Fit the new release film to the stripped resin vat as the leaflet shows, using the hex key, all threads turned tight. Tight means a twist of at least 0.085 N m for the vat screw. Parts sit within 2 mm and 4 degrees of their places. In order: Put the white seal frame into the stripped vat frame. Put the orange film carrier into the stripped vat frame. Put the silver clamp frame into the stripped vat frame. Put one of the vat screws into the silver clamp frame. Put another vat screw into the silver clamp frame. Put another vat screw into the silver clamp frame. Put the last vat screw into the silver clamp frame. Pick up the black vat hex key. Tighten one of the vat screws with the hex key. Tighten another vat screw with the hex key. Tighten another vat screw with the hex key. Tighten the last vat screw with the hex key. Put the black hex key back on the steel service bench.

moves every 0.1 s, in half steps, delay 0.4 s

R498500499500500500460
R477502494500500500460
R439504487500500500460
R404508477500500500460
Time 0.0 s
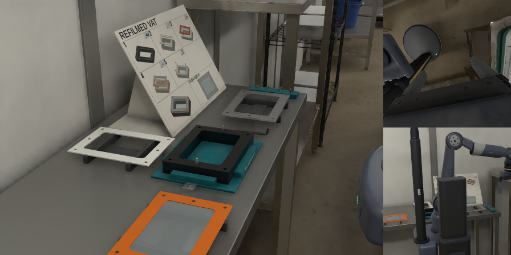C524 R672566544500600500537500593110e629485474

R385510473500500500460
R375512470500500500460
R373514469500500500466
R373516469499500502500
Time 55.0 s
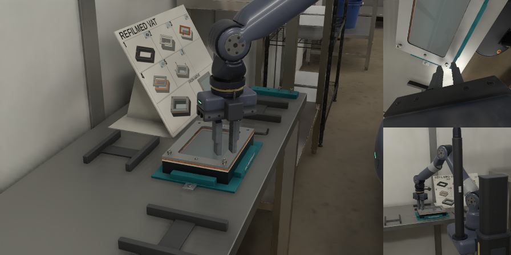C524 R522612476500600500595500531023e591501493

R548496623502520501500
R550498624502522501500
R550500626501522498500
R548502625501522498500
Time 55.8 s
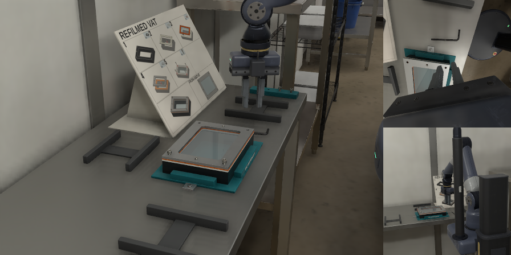C524 R543608528500600499600500503023e605492515

R546506622503522499500
R546508622501522498500
R546510624500522500500
R546514624502520501500
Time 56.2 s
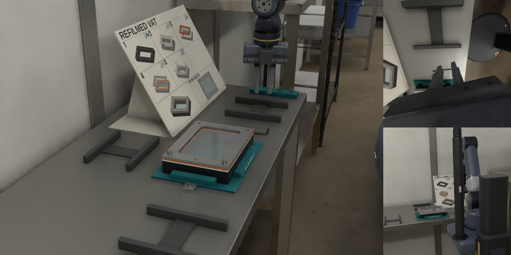C524 R555609558499600500599501483023e609493526

R547516620503516499500
R546518618503514499500
R536524596503512499500
R523528560
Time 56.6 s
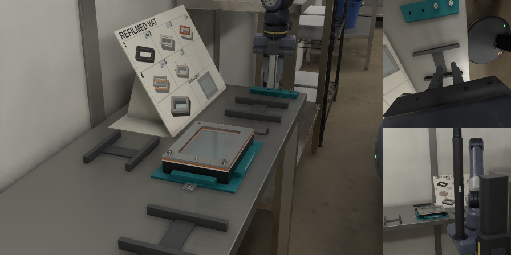C524 R565611585499600499595501467023e610497539

R511524531
R506516515
R503508505
R501502503
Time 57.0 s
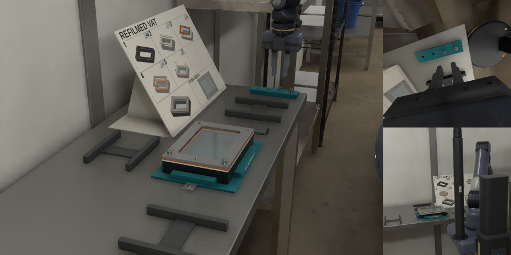C524 R572616604500600500592500460023e610503551

hold
hold
R501500498
hold
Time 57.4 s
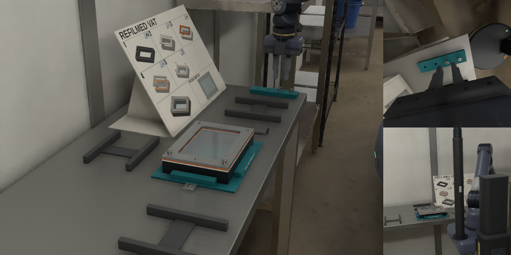C524 R573619607500600500592500460023e610505553

hold
R499500496
hold
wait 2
R502518501
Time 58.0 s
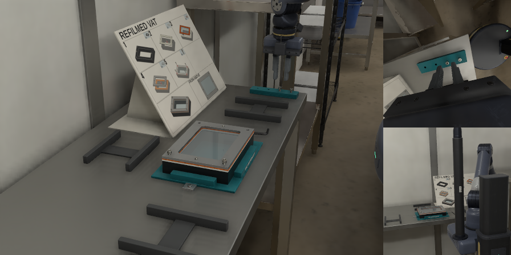C524 R573619607500600500592500460023e610505553

R502536501
R502538501
R500526500
R501514498
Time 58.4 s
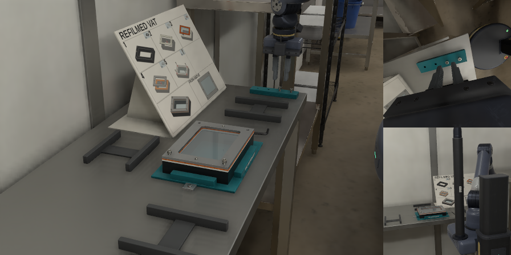C524 R573622607500600500592500460023e609505554

hold
hold
hold
hold
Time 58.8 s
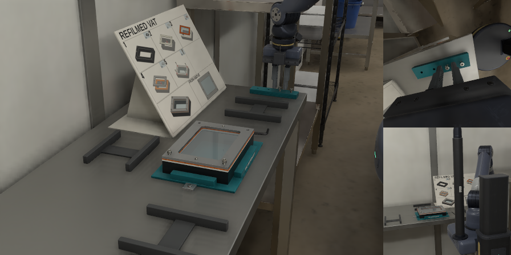C524 R573627607500600500592500460023e608508556

R502498501
hold
hold
R500498500
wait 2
R501498498499502502478
hold
R503500499500500500500
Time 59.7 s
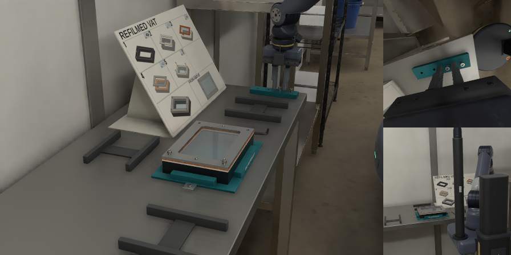C524 R573627607500600500592500460023e608508556

hold
hold
hold
R502488501
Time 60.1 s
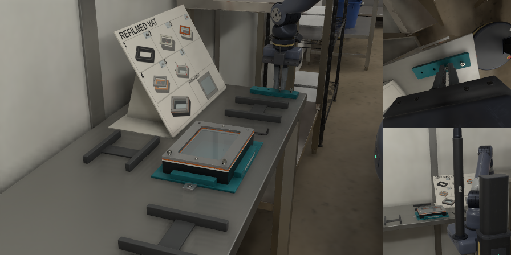C524 R573627607499600500591501459009e608508556

R503468499
R492450487500498500500
R474442464500496500500
R454446441500494500500
R439458421500488500500
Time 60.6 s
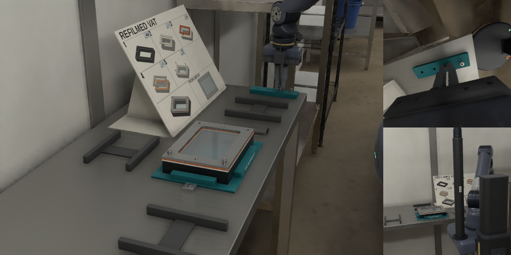C524 R573622607500600500591500459009e609507555

R431472408500484500500
R426478404500482500500
R425484402498480499500
R426486404497480501500
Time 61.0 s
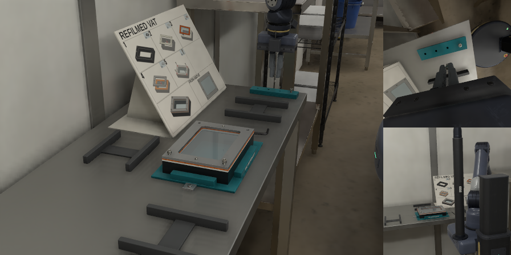C524 R564613595500600500593500465009e608501545

R426488404499480502500
R426490404499478502500
R426492404497478501500
R426492404498480499500
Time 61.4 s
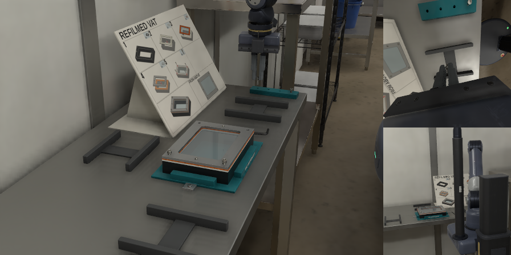C524 R547609574500600500598500479009e602498534

R426494404500480500500
R425498402499480502500
R427504407499482502500
R430510410499486502500
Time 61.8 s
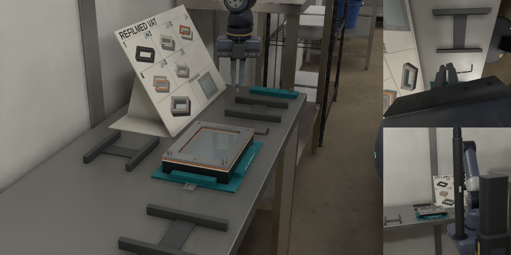C524 R528607551500600500600500496009e595500525

R444514427497490501500
R464518455
R484518478500498500500
R493512489
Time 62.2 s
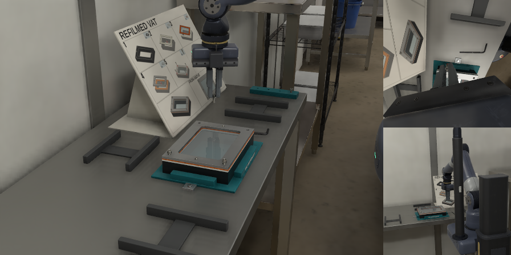C524 R514608533500600501600500508009e585505517

R497506495
hold
hold
hold
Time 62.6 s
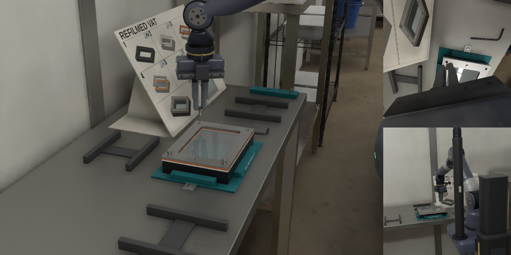C524 R508612526500600500599500510009e581509514

hold
hold
R503498503
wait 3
R502510501
R502522501
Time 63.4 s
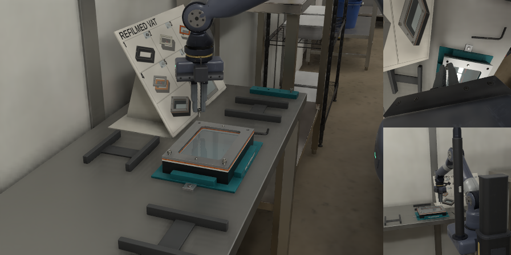C524 R508612526500600500599500510009e580509514

R502522501
R502516501
hold
hold
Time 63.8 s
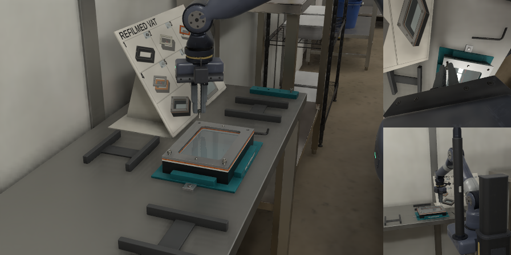C524 R508615526500600500599500510009e579510514

R504498501
hold
R502500501
R502508501
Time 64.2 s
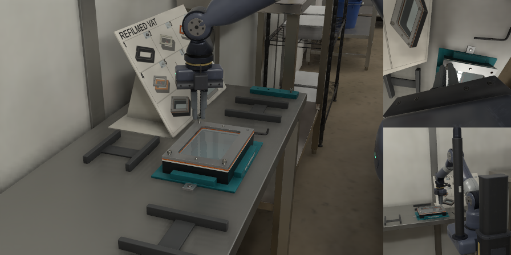C524 R508617526500600500599500510009e578511514

R502516501
R502512501
hold
R502500501
hold
R502500501499500502514
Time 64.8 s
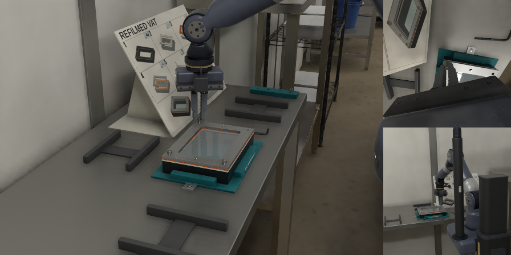C524 R508620526500600500599500510009e578512515

hold
hold
hold
R502494501
R502472501
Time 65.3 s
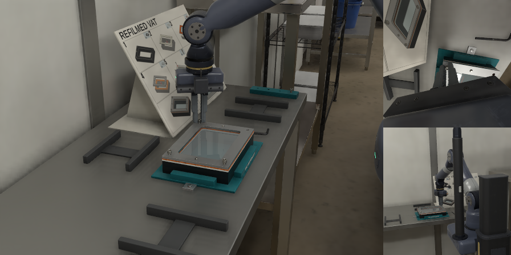C524 R508620526500600500599500510020e578512515

R508450507
R534448532500504500500
R562460562500508500500
R577474580500512500500
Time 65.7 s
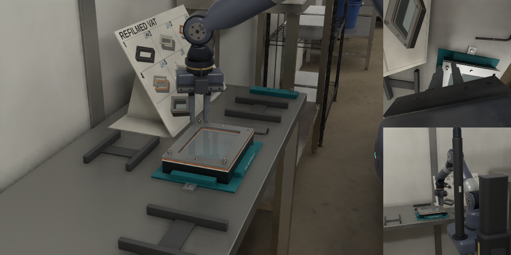C524 R508619526500600500599500510023e579511515

R583484586500514500500
R585492589501516498500
R585498589501518498500
R586500591500520500500
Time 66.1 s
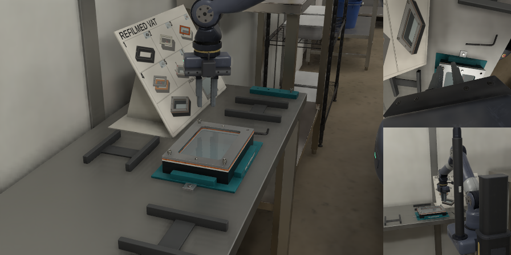C524 R517609535499600500600501506023e589503519

R587502589500522500500
R585504589501522498500
R585504589501520498500
R585506589501520498500
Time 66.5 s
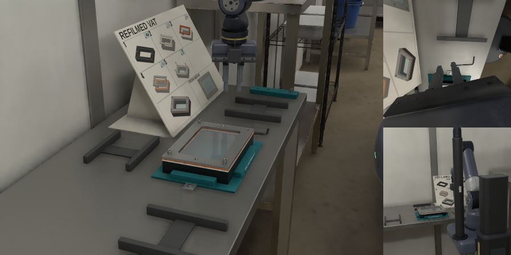C524 R538608557499600500600501491023e599498526

R585508589502520501500
R585512589502520501500
R583514586501518498500
R578520584501514498500
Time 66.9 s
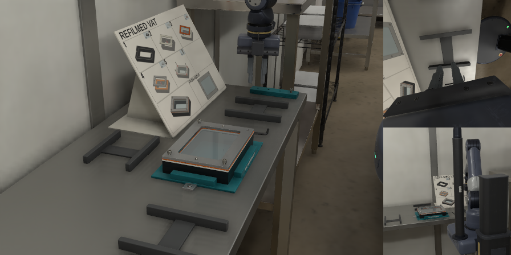C524 R554609574499600499597500477023e607496534

R570526575501512498500
R550528554
R527528528502502501500
R511520510
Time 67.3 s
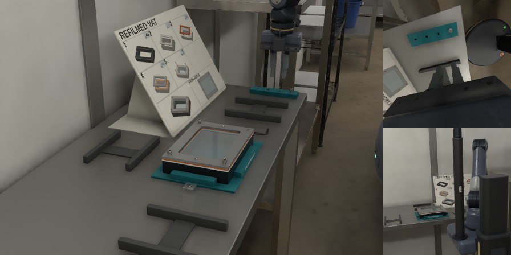C524 R572612593499600499593500464023e613498544

R505512504
R503504503
hold
hold
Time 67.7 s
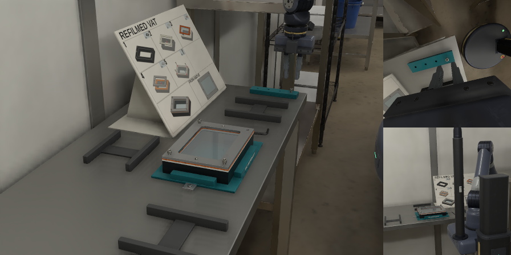C524 R581618603499600500592501460023e615501550

hold
hold
R501500498
R499500496
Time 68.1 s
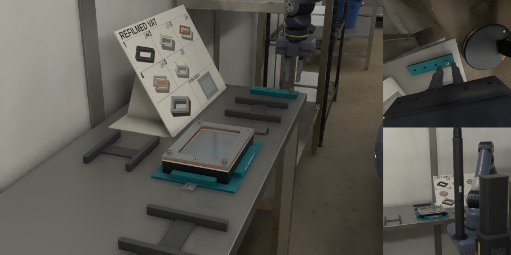C524 R582619603499600500592501460023e615501551

hold
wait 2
R500518500
R497536501
R500538500
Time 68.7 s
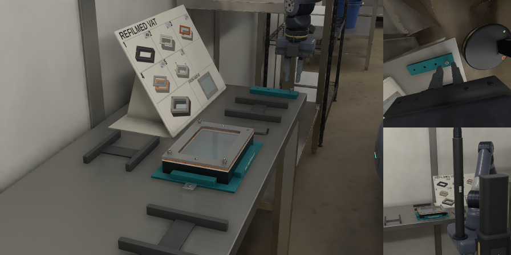C524 R582619603499600500592501460023e614501551

R500526500
R503514499
hold
hold
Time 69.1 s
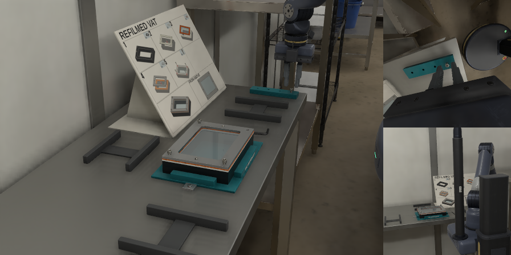C524 R581626603499600500592501460023e612504554

hold
R500498500500500500478
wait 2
R501500498
hold
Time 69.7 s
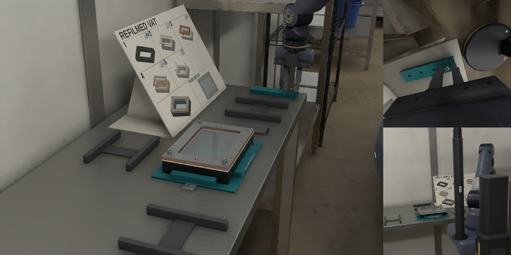C524 R581627603499600500592501460023e612505555

hold
R501488498
R501466498
R493446483500498500500
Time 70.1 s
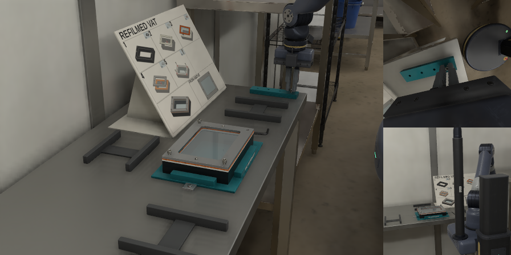C524 R581627603499600500592501460009e612505555

R478438451500496500500
R463446419500490500500
R451460398500484500500
R445470385498478499500
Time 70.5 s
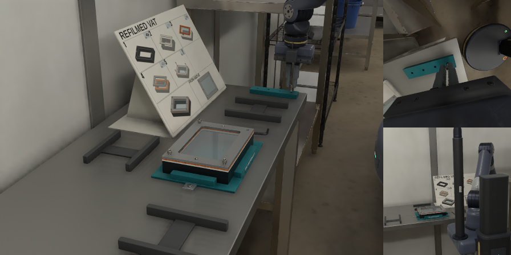C524 R581621602499600500592501460009e614501551

R445480383498476499500
R444484381498474499500
R442488380498474499500
R442490380497474501500
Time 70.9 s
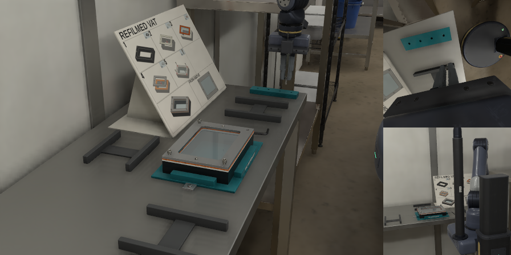C524 R569611578500600500596500473009e613494536

R443492378497472501500
R442494380499472502500
R442496380500474500500
R444502383498478499500
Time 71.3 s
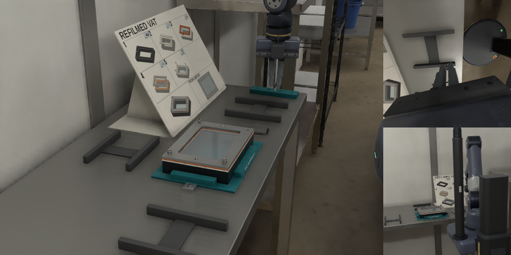C524 R556608552500600500600500492009e611491523

R444510387497480501500
R454516407497484501500
R471520440
R485522470
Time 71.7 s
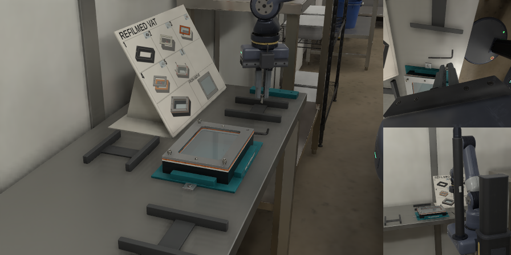C524 R544608527501600501599499511009e606491514

R490516484499498502500
R496508492
hold
hold
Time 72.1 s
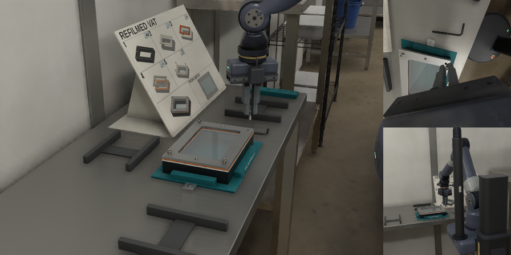C524 R538612515500600500599500516009e600494509

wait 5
R501510503
R501522503
R501522503
R502516501
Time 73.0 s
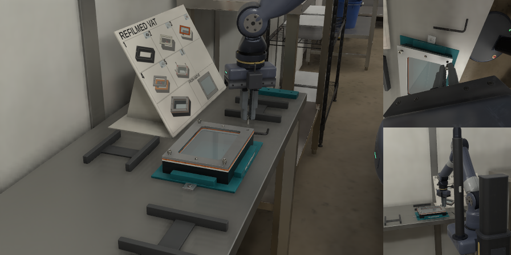C524 R537613514500600500599500517009e599495508

R502508501
hold
hold
R502508501
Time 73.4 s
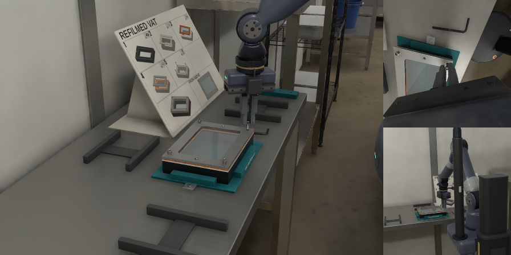C524 R537617515500600500599500517009e596496509

R502516501
R502512501
hold
hold
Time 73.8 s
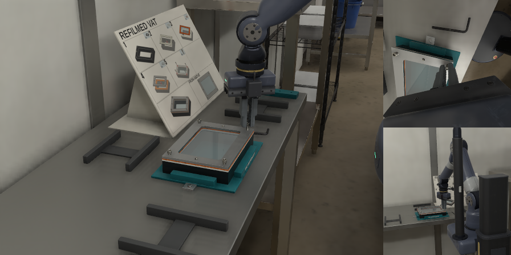C524 R537618515500600500599500517009e595497509

R499502502500500500514
hold
hold
hold
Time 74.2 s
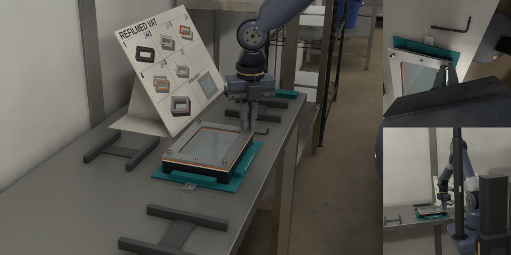C524 R538620514500600500599500517009e594497509

R502484501
R504460501
R510452508492514506500
R523462520480538517500
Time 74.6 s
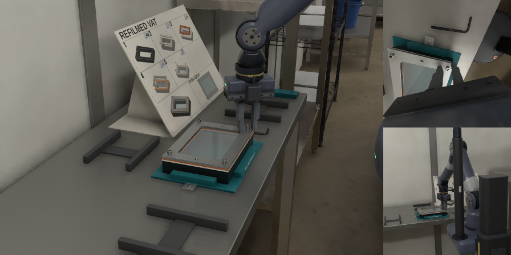C524 R537620515500600500599500517023e594498509

R529478528469558526500
R525492527463568530500
R519502525465568531500
R514504521468562527500
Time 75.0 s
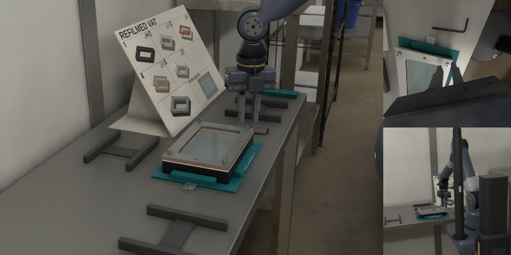C524 R538613516496600496600504509023e602493511

R513502519471554524500
R510500516474546521500
R510502516477542518500
R508502515479540518500
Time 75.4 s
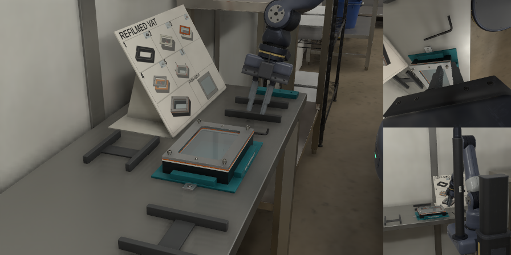C524 R543612521468593480588521457023e612489516

R507502517479538518500
R509502518479538518500
R510502520479542518500
R512504523477546520500
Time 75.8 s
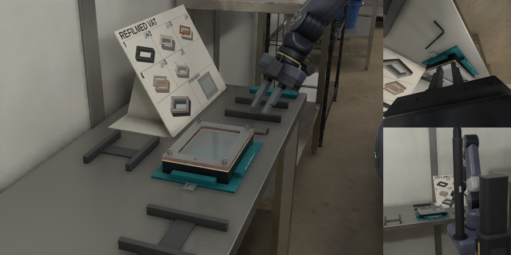C524 R546612525447582478564521426023e613489520

R513510525474550523500
R517518533470556526500
R512526533476548522500
R501532521491524510500
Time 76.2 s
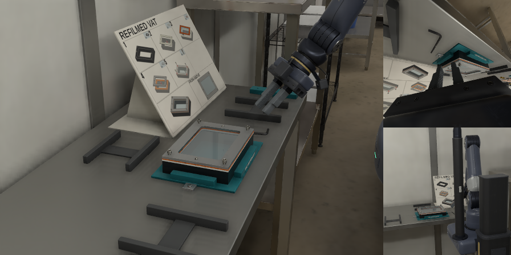C524 R548613529429569486531513406023e611491524

R494530506
R493520502
R497510501
R500502500
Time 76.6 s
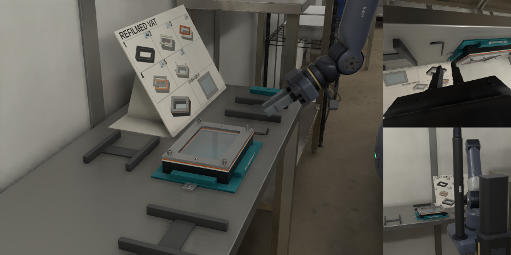C524 R551619535418558501500500400023e599500534

hold
hold
hold
R484514499500500500496
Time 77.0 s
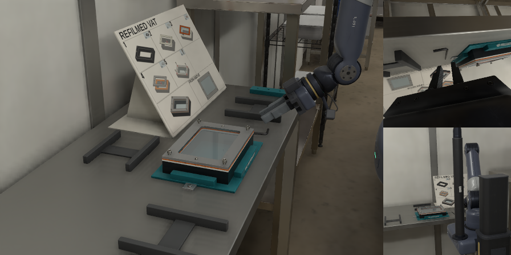C524 R550622535418558501499500400023e596503536

R467526498
R463530498498500499500
R471528499
R482524498
R492520499
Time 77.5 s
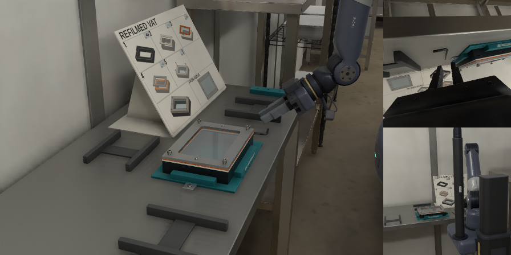C524 R546625535418558501499501400019e592506536

R497510501
hold
hold
R502502501500502500482
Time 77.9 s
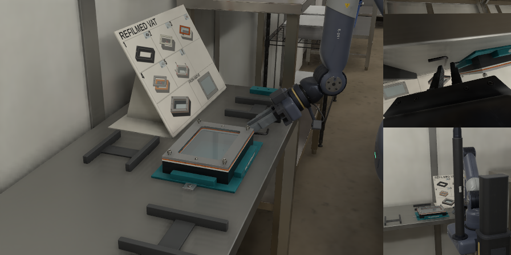C524 R541630535418558500499500400019e585511536

hold
hold
hold
hold
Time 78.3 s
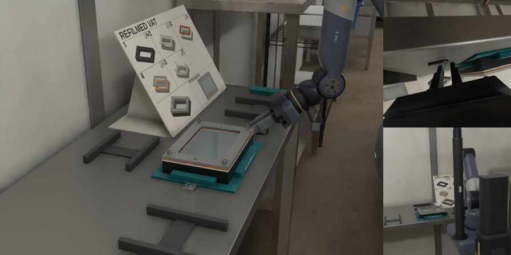C524 R541630534418557500499499400014e585512536

hold
R499488502
R501464503
R498436487497494503500
R489420463491486508500
